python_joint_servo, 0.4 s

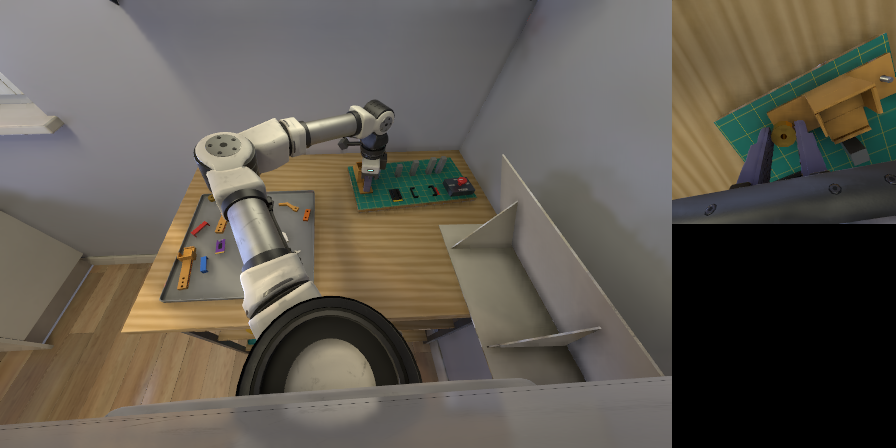R joints -32 98 96 94 83 83 -141, 765 -136 54, 0 0 -100, 99 -17 0, 25. Torso joints 639. Base. Head -3 54. Camera 243 -4 571, 58 -3 -81, -6 -100 0
arm.servo_j([-0.565, 1.702, 1.674, 1.644, 1.446, 1.454, -2.464])
arm.gripper.move(0.025)
torso.move(0.639)
base.move(0.000, 0.000, 0.000)
head.move(-0.058, 0.949)

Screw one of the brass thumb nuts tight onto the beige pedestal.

arm.servo_j([-0.563, 1.690, 1.688, 1.642, 1.459, 1.441, -2.464])
arm.gripper.move(0.022)
base.move(0.000, 0.000, 0.001)
